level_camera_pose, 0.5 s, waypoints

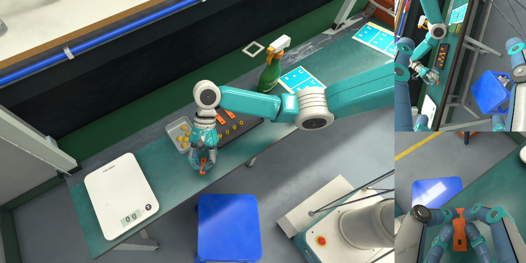R -21 627 223, -9 75 -65, -63 47 62, 17, tips 0 -14 121, 13 0 122, 0 16 123, -20 0 123. L 376 388 -171, -10 47 88, 97 23 -2, 126, tips 0 73 123, 73 0 123, 0 -73 123, -73 0 123. Camera 683, -5 88 48, 100 6 0
R495657306491575435437547562017t500500500i500500500m500500500r500500500 L594597207490547588597523498126t500500500i500500500m500500500r500500500

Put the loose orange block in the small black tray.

R496652322459577452485546587002m500496498r504500498 L594597207490547588597524498126
